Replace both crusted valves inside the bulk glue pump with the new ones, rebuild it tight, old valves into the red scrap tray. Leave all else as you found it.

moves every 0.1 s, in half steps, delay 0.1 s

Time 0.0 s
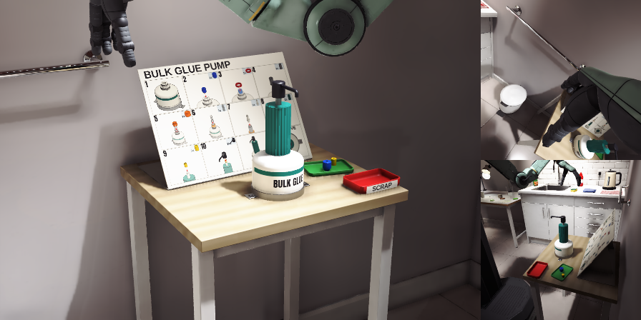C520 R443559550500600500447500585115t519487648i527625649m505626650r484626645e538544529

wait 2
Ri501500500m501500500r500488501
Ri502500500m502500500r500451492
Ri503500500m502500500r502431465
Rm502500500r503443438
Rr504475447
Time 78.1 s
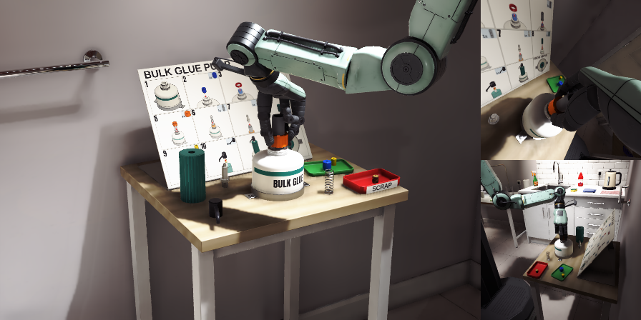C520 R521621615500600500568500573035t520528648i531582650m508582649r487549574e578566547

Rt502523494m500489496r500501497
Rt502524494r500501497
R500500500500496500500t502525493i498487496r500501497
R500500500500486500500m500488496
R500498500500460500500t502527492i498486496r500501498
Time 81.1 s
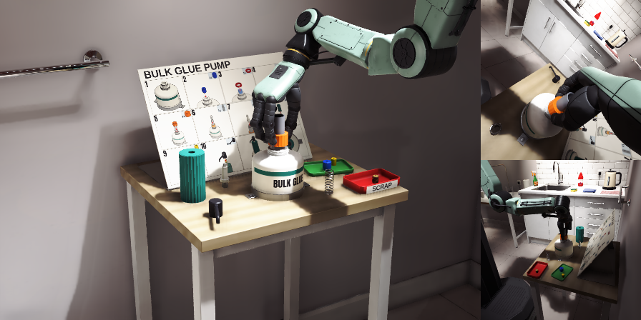C520 R521620615499600500426500433035t520529648i531582650m508582650r487551568e586563566

hold
R500500500500498498500t501522494i499488497m500490496
Rt500507499i500496499m500496499
R500500500500498498500t500499500i500501500m500501500
R500500500500496498500
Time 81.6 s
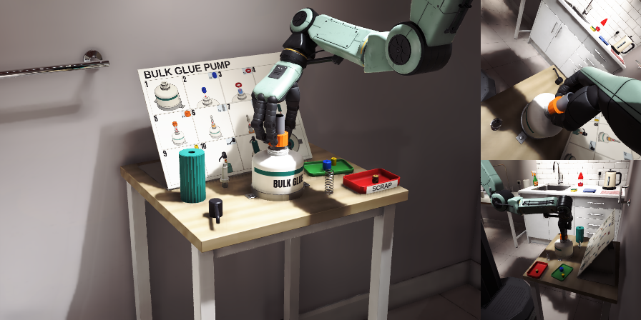C520 R521620615500600500429500430035t520528648i531582650m508583650r487551568e584562567

R500500500500496500500i499501500
R500500500500504500500t499500500m500501500
R500500500500538500500t500498500i500503500m500503500
R500500498500574500500t500494500i500507500m500507500r500499503
R501500498500586500500i500507500m500505500r500498507
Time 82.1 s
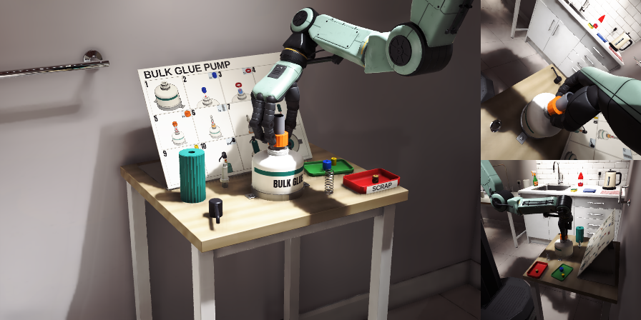C520 R521620616500600500422500438041t520526649i531586650m508585650r487551568e586563565

R504500499500584500500t500497500i500503500r500497508
R502500500500580502500t499500500r500499507
R500500500502574501500t500501500i500499500m501500500r500500505
R500500498502568500500r500500503
R500500498500564500500
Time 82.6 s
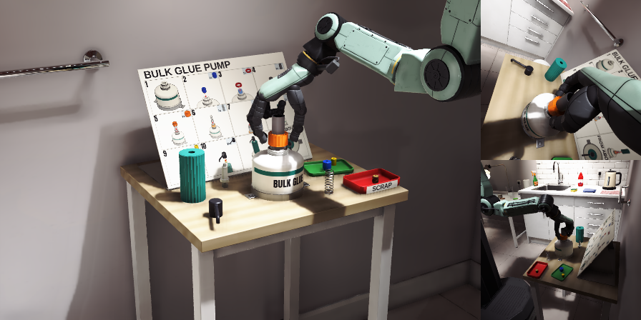C520 R521620616500600499401500511050t519521649i531591650m508590650r487549578e598570545

R500500500502560501500r500500501
R500500500502554500500
R500502498500552500500
R500500500502554500500
R500500500502554500500
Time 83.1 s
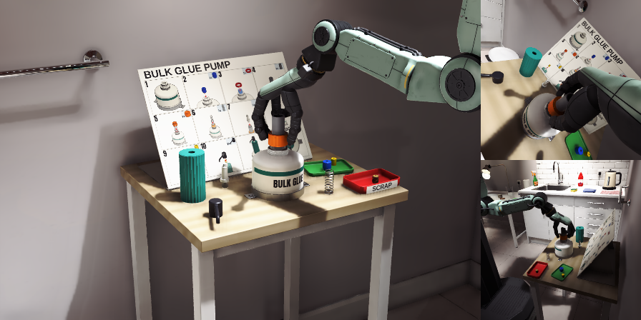C520 R521620615500600499422500563050t520522649i531591650m509590650r487549580e603571536

R500500500500552500500
R500500500500552500500
R498500500502554500500
R498500500500558500500
R500500498500560500500
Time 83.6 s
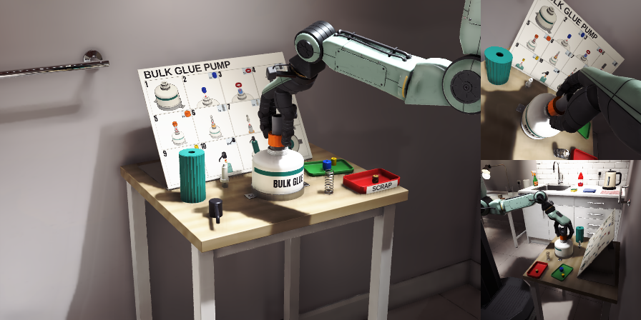C520 R521620615500600500459500591050t520522649i531591650m509590650r487549580e603571535

R500502498500560498500
R498500500500566498500
R498500500500572498500
R500500500498578499500t500503500i500496500m500496500
R500502500498582500500t500505500i500494500m500495500
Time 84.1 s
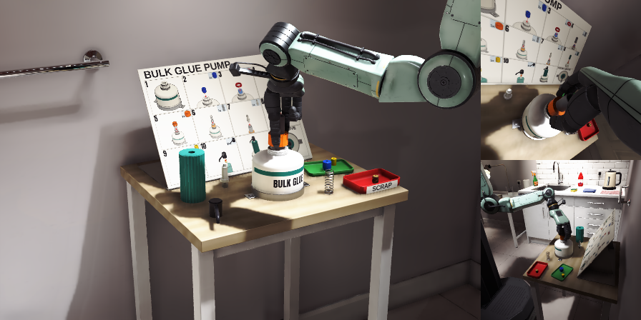C520 R521620615500600501526499597050t520522649i531591650m509590650r487549580e591570540

R500500500500574498500i500494500m500495500
R500500500498542499500t500504500i500494500m500495500
Rt500499500i500494500m500495500
Rt500498500i500497500m499500500
R500500498500488498500t500506499i499497499m500498499r500500499
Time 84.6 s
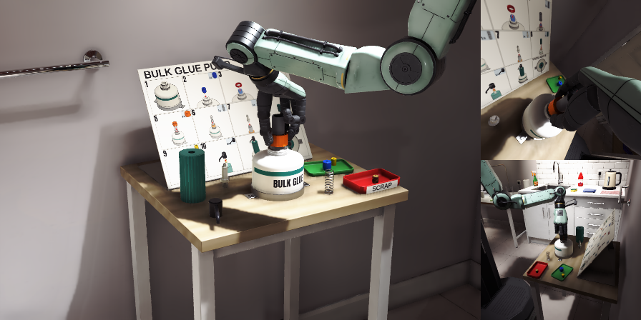C520 R521620616500600500569500572039t519525649i531582650m509584650r487549580e578566547

R498500499500456498500t501513498i499495498m500495498r500500496
R500500498498428500500t501515497i499493498m500493498
R501500498500420502500t501512498r500500496
R502500500500422502500t501512498i499492498r500500497
R502500500500426502500t500513498r500500497
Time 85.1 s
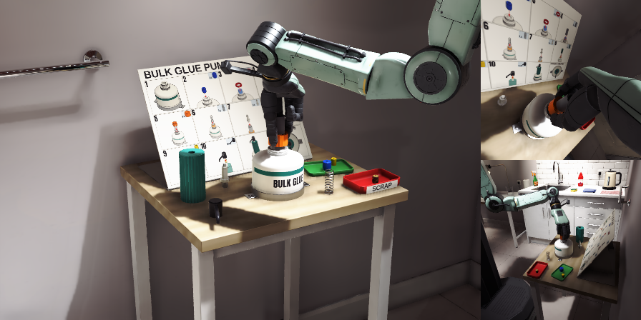C520 R521620615500600500530500596036t520527648i531582650m508583650r487549575e589569541

R500500500500434502500r500501497
R500500498500440500500t499514497r500501497
R502500500500442502500r500501497
R502500500500444502500
R502500500500446502500r500501497
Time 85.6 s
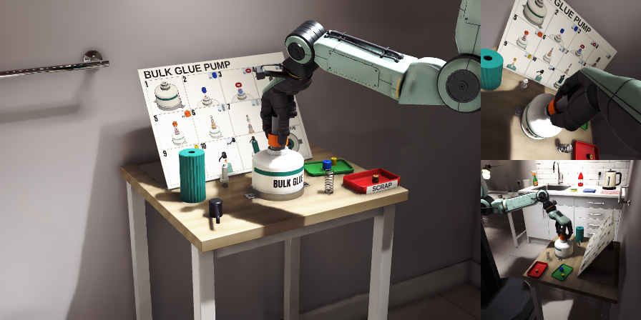C520 R521620615500600500467500594036t520527649i531582650m508583650r487550570e602571535

R502500500500446500500
R502500500500446500500
R500500500498446500500
R500500500498446500500
R502500501499446502500
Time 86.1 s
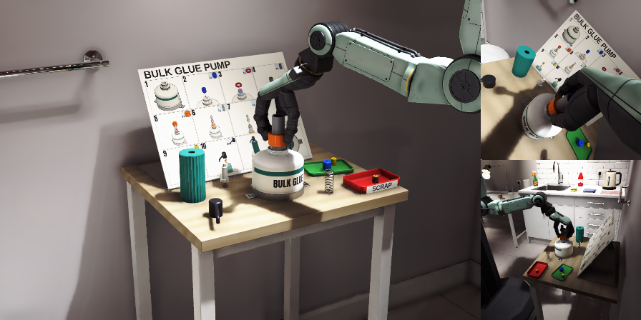C520 R521620615501600501427500569036t520528648i531582650m508583650r487551567e603571535

R502500501498444500500
R500500500498440500500
R500500502498438500500
R500500502498434500500
R500500502500428498500
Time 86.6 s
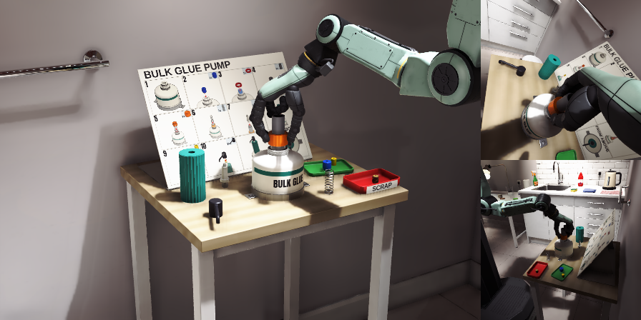C520 R521620615500600500401500514036t520527648i531582650m508583650r487551567e598570544

R500500502500424498500
R500500502498418499500
R500500502498412499500
R500500502498430500500
R500498502498468499500
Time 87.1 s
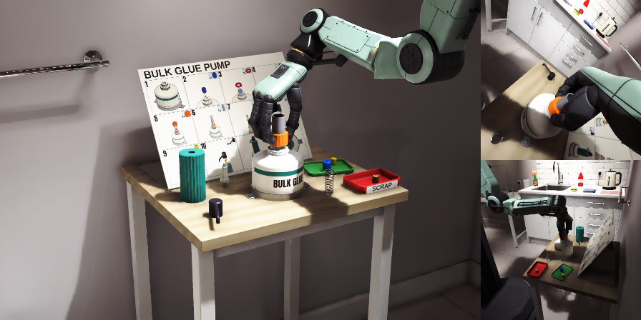C520 R521620615500600501419500442036t520527648i531582650m508583650r487551567e587564564

R500498500500492498500
hold
Rt499511498i499493499r499501500
Rt500505499i500497499m500497499r500501500
R500500500500498498500t501500500i500499500m500499500r500499500
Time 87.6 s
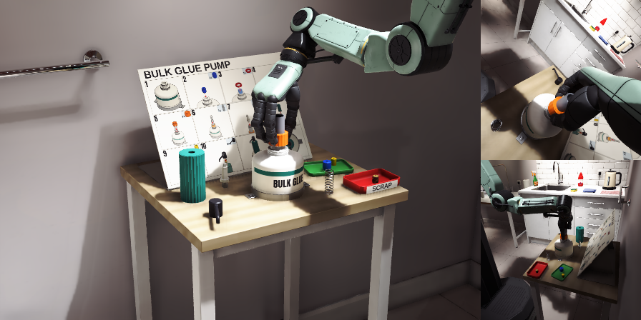C520 R521620615500600500428500430036t520527648i531582650m508583650r486551567e585562567

Rt500499500i500501500m500501500r501499500
R500500502500498500500
R500500502500518500500t499500500i500501500m500501500
R500500500500558500500t500499500i500501500m500501500
R501500498500582500500t500495500i500505500m500505500r500500501
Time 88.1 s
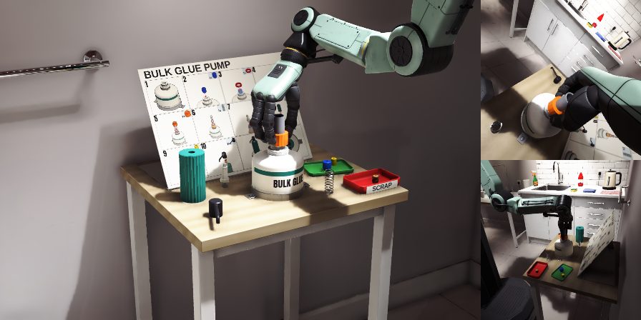C520 R521620616501600500421500439040t520525649i531584650m508585650r487551567e585562567

R501500498500584502500i499507500m500505500r500499506
R502500500500582502500t500497500i500505500r500497507
R500500500500576500500t499500500r500498508
R498500500502570500500i500499500r499499506
R500500500502566500500
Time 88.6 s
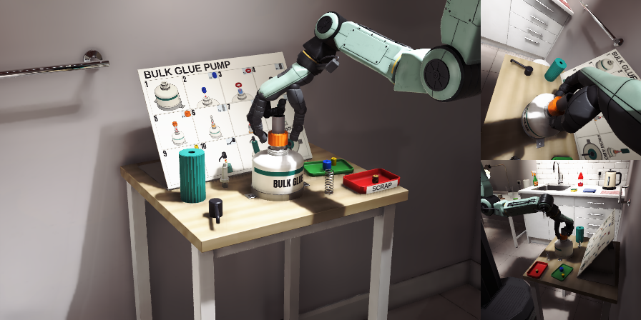C520 R521620615501600499401501511050t520521649i531591650m508590650r487548576e597569547

R502500500502562501500r500500502
R500500498502558501500
R498500499502554500500
R498500500502554500500
R500500500500554500500r500500501
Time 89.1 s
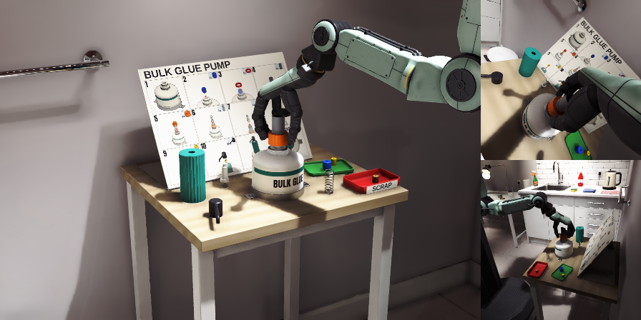C520 R521620615500600500423500564049t519522649i531590650m508590650r487548579e603571536

R500500498500554500500
R500500500502552500500
R500500500502552500500
R498500500500556500500
R498500500500560500500
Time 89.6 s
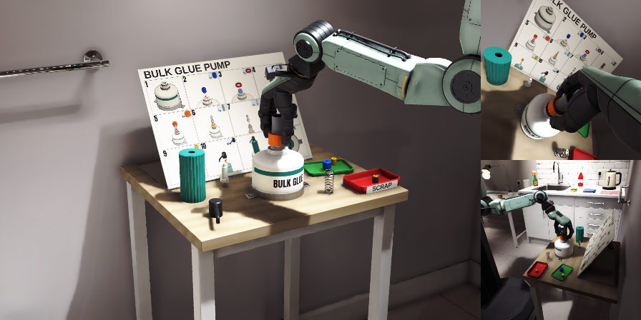C520 R521620615500600500465500594049t519522649i531590650m508590650r487548580e603571534

R500500500500560500500
R500500500500564500500
R500502498498570499500
R498500499498574499500t500502500i500497500m500497500
R498500500500580498500t500505500i500494500m500494500
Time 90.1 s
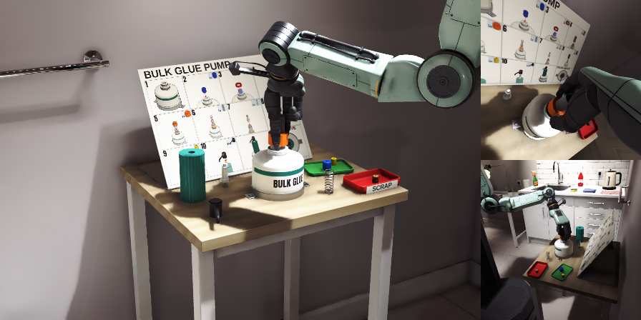C520 R521620615499600500528500596049t519522649i531590650m508590650r487548580e592570540

R498500500500584498500i500494500
R500500500498556499500t500504500i500494500m500494500
Rt500499500i500494500m500494500
Rt501502499i500498499m500498499
R500500498498496500500t501509499i499497499m500497498r500501498
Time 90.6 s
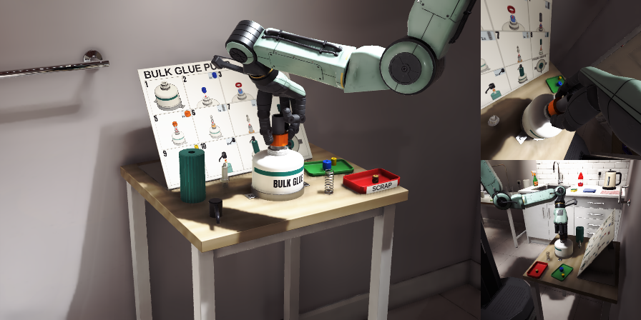C520 R521620616500600500569500572039t519525649i531582651m508583651r487548580e578566548

R500500498500468500500t501515497i499495498m500495497r500500496
R500500498500432500500t501516497i499493498m499493498
R500500500500418500500i499491498m499492498r500500496
R502500500500422500500r500500497
R502500500500426502500t500514497r500500497
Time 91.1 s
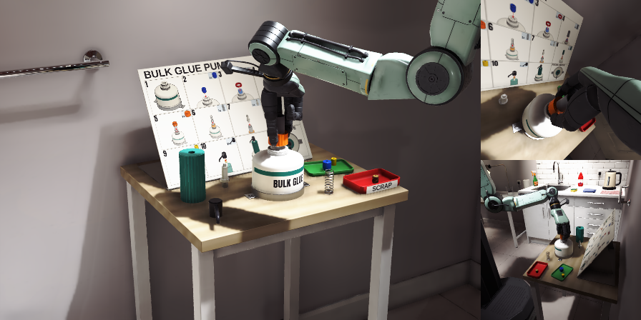C520 R521620615501600500526500596036t520527648i531582650m508583650r487548575e588569542

R500500500500432502500r500500497
R502500500500438502500
R502500500500440502500t499515497r500501497
R502500500500442502500
R502500500500444500500
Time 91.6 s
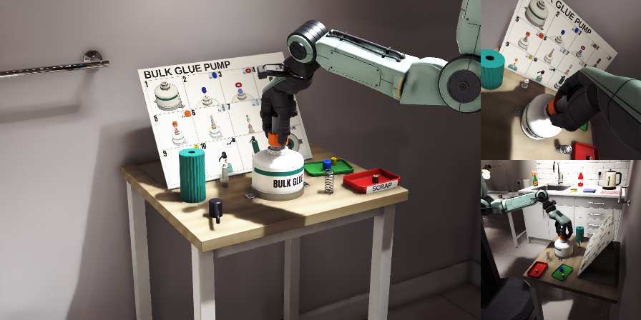C520 R521620615500600500465500594036t520527648i531582650m508583650r487549570e601571535

R502500500500446500500r500501498
R502500500499446502500
R502500501499446502500
R502500501500446500500r499502499
R500500502500446500500
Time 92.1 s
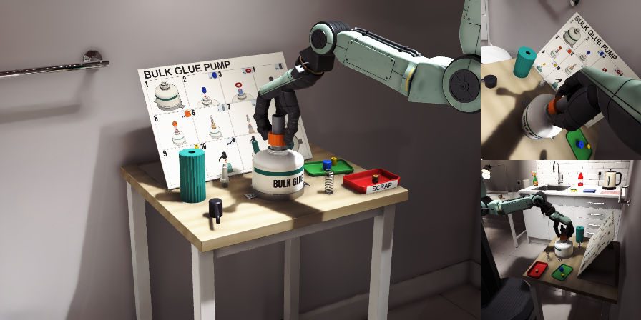C520 R521620615500600500426500567036t519527648i531582650m508583650r487550568e604571535

R500500502498446500500
R502500501498442500500
R502500501498438500500
R500500502498434500500
R500500502498428500500
